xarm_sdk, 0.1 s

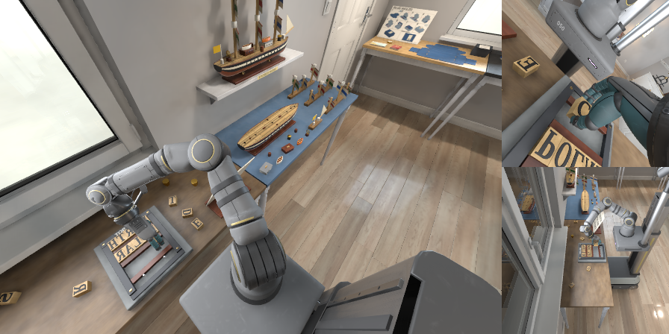R 369 140 76, 0 1 -100, -100 0 0, 33, tips 13 17 105, 17 62 105, 3 63 105. Base. Head -48 50. Camera -9 101 698, 43 -48 -76, -75 -67 0
arm.set_servo_cartesian([368.9, 140.0, 76.1, 179.8, 0.4, -90.3])
arm.set_gripper_position(352)
arm.move_thumb(13.2, 16.6, 104.5)
arm.move_index(17.3, 62.4, 105.4)
arm.move_middle(3.3, 62.7, 105.4)
base.move(0.0, 0.0, 0.0)
head.move(-48.3, 49.5)

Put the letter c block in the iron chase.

arm.set_servo_cartesian([369.1, 137.5, 75.7, 179.8, 0.2, -90.1])
arm.set_gripper_position(200)
arm.move_thumb(13.2, 26.6, 102.5)
arm.move_index(17.3, 55.4, 104.4)
arm.move_middle(3.4, 57.9, 104.4)
base.move(0.0, -0.1, 0.0)
head.move(-48.2, 49.5)
